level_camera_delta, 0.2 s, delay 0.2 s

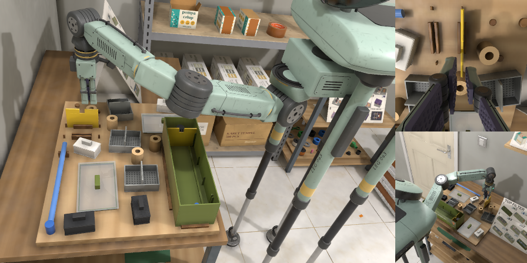R -245 630 868, 1 100 0, -18 0 98, 11. Base. Camera 779, 10 63 77, 99 -16 0

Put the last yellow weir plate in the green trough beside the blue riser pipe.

R496501500500500501500 B500500500
